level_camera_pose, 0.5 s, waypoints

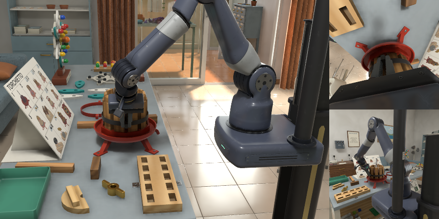R -120 469 1124, -6 90 43, -99 0 -13, 12. Base. Camera 587, 1 35 94, 100 -2 0
R470617531494590543401500487012 B500500500

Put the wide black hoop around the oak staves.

R470624531494590544401500487000
